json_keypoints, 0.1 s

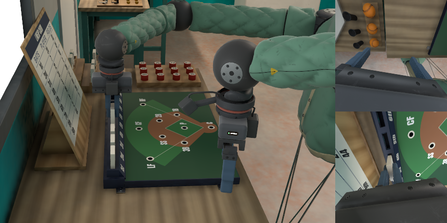R 748 171 933, 0 0 -100, -97 -24 0, 11. L 419 592 1062, 0 0 -100, 0 -100 0, 110. Base. Camera 457 1313 1538, 10 -89 -45, -99 -13 4
{"right": {"points": [747.7, 170.7, 1053.3, 763.0, 174.6, 933.3, 732.6, 167.3, 933.3]}, "left": {"points": [419.5, 592.3, 1181.8, 419.2, 527.0, 1061.9, 419.1, 657.0, 1061.6]}, "base": [0.0, 0.0, 0.000]}

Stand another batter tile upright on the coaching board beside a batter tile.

{"right": {"points": [747.9, 170.6, 1045.8, 757.9, 173.1, 925.8, 738.2, 168.3, 925.8]}, "left": {"points": [419.6, 592.2, 1181.9, 419.3, 526.8, 1062.1, 419.2, 656.8, 1061.7]}, "base": [0.0, 0.1, 0.000]}
